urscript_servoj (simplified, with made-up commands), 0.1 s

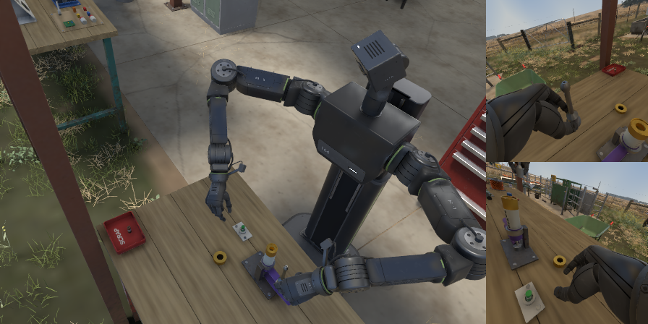R joints 100 60 -121 114 -99 22 -135, 491 -149 896, -15 42 -89, 94 35 1, 16, tips 13 20 105, 13 59 106, 6 36 62, -8 34 56, -18 33 50. L joints 108 53 -110 93 -66 41 -158, 584 165 1029, -15 -44 -88, -95 31 0, 7, tips 13 -26 104, 14 -53 105, 6 -38 53, -8 -36 47, -18 -35 43. Torso joints 690. Base. Camera 1005 346 1930, -51 -45 -73, -73 68 9
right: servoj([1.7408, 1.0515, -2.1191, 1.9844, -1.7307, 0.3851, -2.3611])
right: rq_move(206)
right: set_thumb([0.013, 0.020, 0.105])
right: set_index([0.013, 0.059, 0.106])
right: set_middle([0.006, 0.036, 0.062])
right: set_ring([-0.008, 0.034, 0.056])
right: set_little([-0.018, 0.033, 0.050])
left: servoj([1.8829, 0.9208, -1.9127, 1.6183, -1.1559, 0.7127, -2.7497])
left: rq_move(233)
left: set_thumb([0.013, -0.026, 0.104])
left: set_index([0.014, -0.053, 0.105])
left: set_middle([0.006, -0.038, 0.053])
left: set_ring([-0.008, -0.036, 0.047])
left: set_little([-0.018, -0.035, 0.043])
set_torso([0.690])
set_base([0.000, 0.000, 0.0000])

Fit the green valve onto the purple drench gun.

right: servoj([1.6872, 1.0034, -2.1326, 2.0171, -1.7046, 0.3491, -2.4766])
right: set_index([0.013, 0.060, 0.105])
right: set_middle([0.006, 0.037, 0.062])
right: set_little([-0.017, 0.033, 0.050])
left: servoj([1.8829, 0.9203, -1.9127, 1.6174, -1.1558, 0.7126, -2.7497])
left: rq_move(255)
left: set_thumb([0.013, -0.038, 0.101])
left: set_index([0.015, -0.040, 0.102])
left: set_middle([0.005, -0.037, 0.054])
left: set_ring([-0.009, -0.037, 0.047])
left: set_little([-0.018, -0.034, 0.043])
